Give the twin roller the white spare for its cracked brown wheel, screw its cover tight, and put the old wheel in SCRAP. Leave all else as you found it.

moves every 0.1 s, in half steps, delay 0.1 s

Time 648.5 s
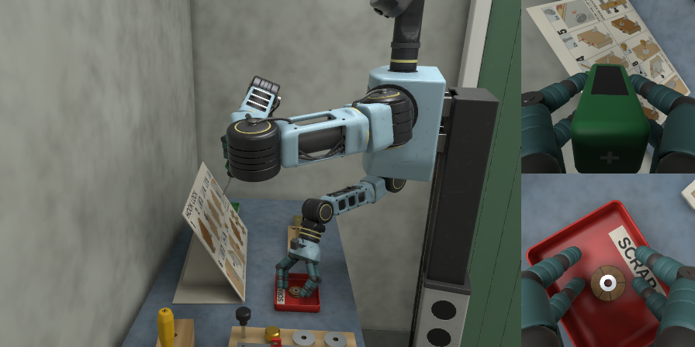C520 R525672493470584455417500556051t518467631i519534631m481534631r481466631e603616563 L486590523470586540567549445035t517526630i519475630m481476630r481524630e500555426

R501448502 Li506538480m507534484r506465482
R499434516499502502500 Li506538480m507534484r506465482
R494436548499508502500 Li506538480m507534484r506465482
R490450585500514500500 Li506538480m507534484r506465482
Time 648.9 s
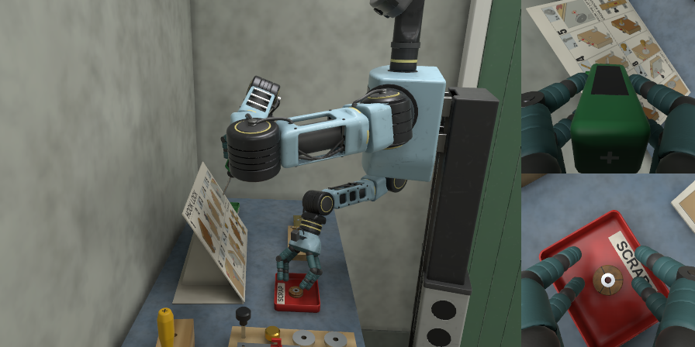C520 R525665494469584455417500556051t518466631i519534631m481534631r481466631e604616564 L486590523470586541567549445035t517526630i519475630m481476630r481524630e500555426

R485464610500518500500e520494560 Li506538480m507534484r506465482
R483474624500520500500e521490566 Li506538480m506534484r506465482
R482480628500522500500e521486566 Li506538480m506534484r506465482
R482482630500522500500 Li506538480m506534484r506465482
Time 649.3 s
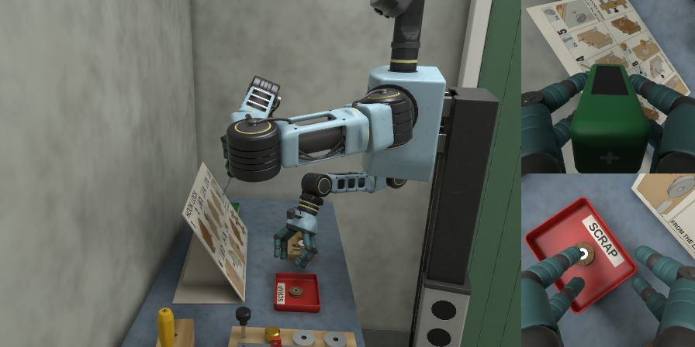C520 R523657511465584458423500563051t518466631i519534631m481534631r481466631e608615573 L486590523470586541567549445035t517526630i519475630m481476630r481524630e500555426

R478482627502522501500 Li506538480m506534484r506465482
R476484626502522501500 Li506538480m506534484r506465482
R472486625502524501500 Li506538480m506534484r506465482
R468488626500526500500 Li506538480m506534484r506465482
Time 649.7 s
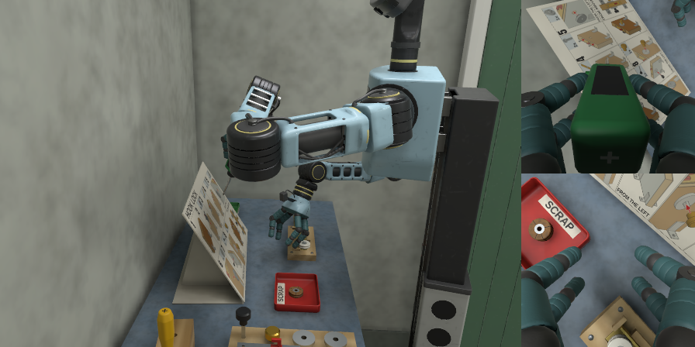C520 R519654534460584463432500573051t518466631i519534631m481534631r481466631e611612584 L486590523470586540567549445035t517526630i519475630m481476630r481524630e500554426

R464490625500528500500 Li506538480m506534484r506465482
R462494624502528501500 Li506538480m506534484r506465482
R459496621502528501500 Li506538480m506534484r506465482
R456498618502530501500 Li506538480m506534484r506465482
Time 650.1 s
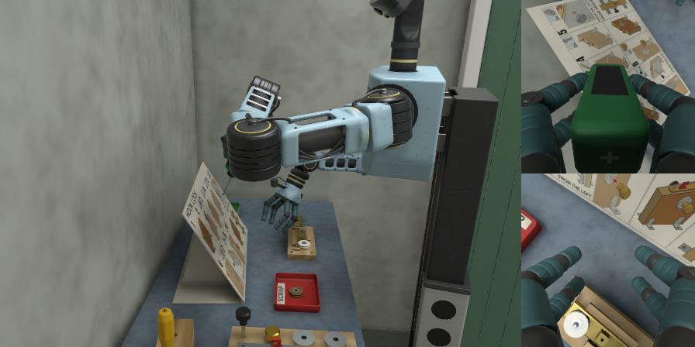C520 R512652556455584469444501583051t518466631i519534631m481534631r481466631e612609590 L486590523470586540567549445035t517526630i519475630m481476630r481524630e500554426

R450498617502532501500 Li506538480m506534484r506465482
R448500616502532501500 Li506538480m506534484r506465482
R448500616502532501500 Li506538480m506534484r506465482
R448500616502532501500 Li506538480m506534484r506465482
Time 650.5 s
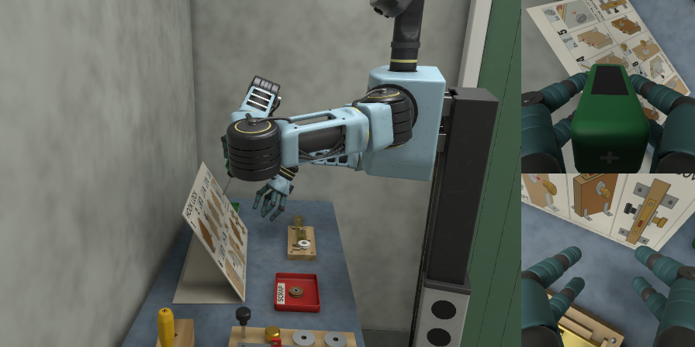C520 R504652577450584478460500592051t518466631i519534631m481534631r481466631e608608594 L486590523470586540567549445035t517526630i519475630m481476630r481524630e500554426

R448500616502532501500 Li506538480m506534484r506465482
R444502615499532502500 Li506538480m506534484r506465482
R441504612499534502500 Li506538480m506534484r506465482
R432510605502536501500 Li506538480m506534484r506465482
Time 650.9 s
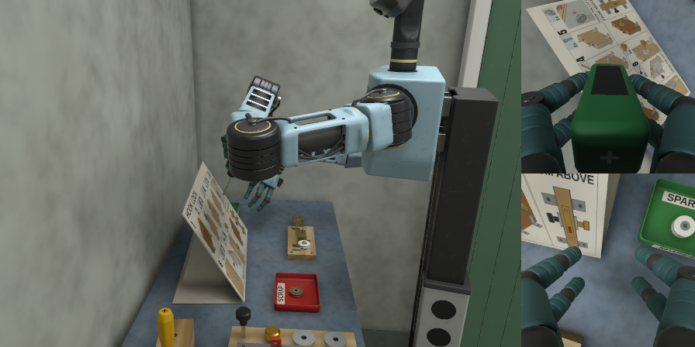C520 R494653598447584488478501598051t518466631i519534631m481534631r481466631e600607596 L486590524470586540567549445035t517526630i519475630m481476630r481524630e500554426

R423518594502538501500 Li506538480m506534484r506465482
R412528581502540501500 Li506538480m506534484r506465482
R402536568502544501500 Li506538480m506534484r506465482
R404538554502542501500 Li506538480m506534484r506465482
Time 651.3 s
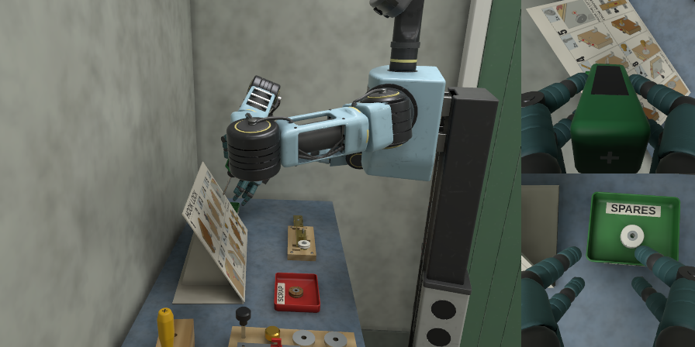C520 R481656616445584499500501600051t518466631i519534631m481534631r481466631e585606596 L486590524470586540567549445035t517526630i519475630m481476630r481524630e500554426

R419532537504534501500 Li506538480m506534484r506465482
R443522523504522499500 Li506538480m506534484r506465482
R470510510504512499500 Li506538480m506534484r506465482
Li506538480m506534484r506465482
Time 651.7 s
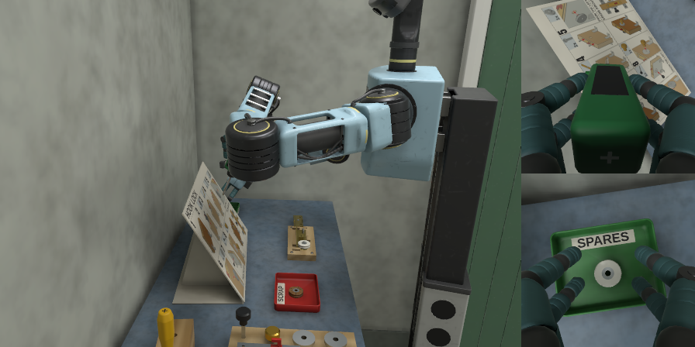C520 R466662625447584511522501598051t518466631i519534631m481534631r481466631e566599592 L486590524470586540567549445035t517526630i519475630m481476630r481524630e500554426

Li506538480m506534484r506465482
Li506538480m506534484r506465482
Li506538480m506534484r506465482
Li506538480m506534484r506465482
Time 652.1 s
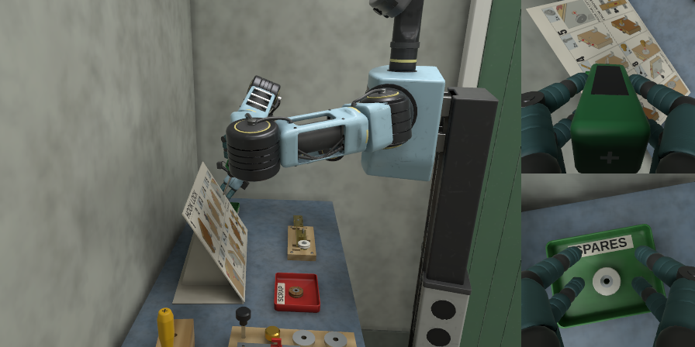C520 R464663626447584513524500597051t518466631i519534631m481534631r481466631e563598592 L486589523470586540567549445035t517526630i519475630m481476630r481524630e500554426

Li506538480m506534484r506465482
R503496497 Li506538480m506534484r506465481
Li506538480m506534484r506465481
Li506538480m506534484r506465482
Li506538480m506534484r506465482
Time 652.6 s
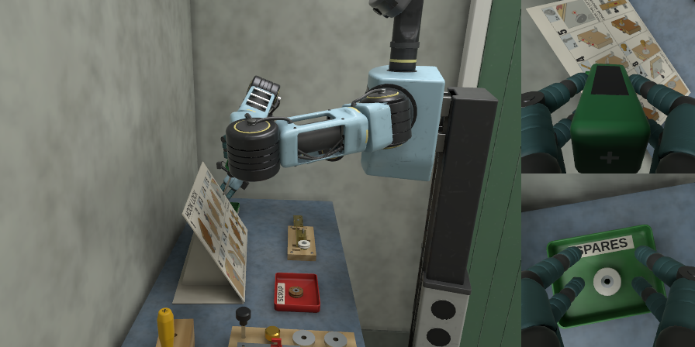C520 R464663625447584513524500597051t518466631i519534631m481534631r481466631e563598591 L486590523470586540567549445035t517526630i519475630m481476630r481524630e500554426

Li506538480m506534484r506465482
Li506538480m506534484r506465481
Rt500503500i500497500m500497500r500504500 Li506538480m506534484r506465481
R503512497t500505499i500493499m500493499r500507499 Li506538480m506534484r506465482
R505528497t500502500i500498500m500498500r500502500 Li506538480m506534484r506465482
R505538497499500502500t500505499i500492499m500492499r500508499 Li506538480m506534484r506465481
R502536499t500500501i500501500m500501500r500499500 Li506538480m506534484r506465481
